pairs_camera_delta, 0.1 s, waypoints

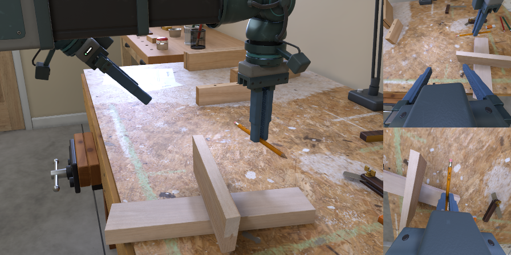R 125 13 720, 1 92 40, 91 -17 38, 7. L -103 -71 739, 64 55 54, 39 37 -84, 80. Camera 1304, 0 -92 -39

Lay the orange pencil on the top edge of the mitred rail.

R: position x=-88 y=+31 z=-73 rotation rx=+0.0 ry=+13.6 rz=+6.2 grip=-7 | L: position x=+0 y=+0 z=+0
